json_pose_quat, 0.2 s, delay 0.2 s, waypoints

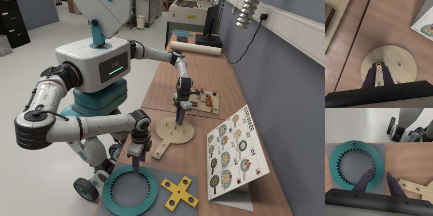R 424 -221 54, -1 0 -100, -16 99 0, 56. L 452 175 32, 0 0 -100, 78 -62 0, 20. Base. Camera 690 -639 730, -32 74 -59, 89 45 8
{"right": {"position": [0.424, -0.221, 0.054], "rotation": [0.003, 0.082, -0.997, 0.000], "gripper": 0.056}, "left": {"position": [0.452, 0.175, 0.032], "rotation": [0.001, 0.900, 0.436, 0.001], "gripper": 0.020}, "base": [0.000, 0.000, 0.000]}

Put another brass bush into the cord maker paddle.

{"right": {"position": [0.424, -0.221, 0.055]}, "left": {"position": [0.452, 0.175, 0.052], "rotation": [0.001, 0.900, 0.436, 0.003], "gripper": 0.027}}
